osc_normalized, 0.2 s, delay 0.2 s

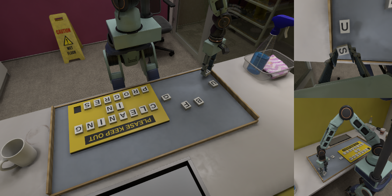R 320 352 809, 0 1 -100, 31 -95 -1, 41. Base. Camera 904 -190 1400, -64 20 -74, 33 94 -4

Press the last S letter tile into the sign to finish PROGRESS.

[-0.001, -0.283, 0.041, 0.007, -0.003, 0.115, 0.57, 0.000, 0.000, 0.000]
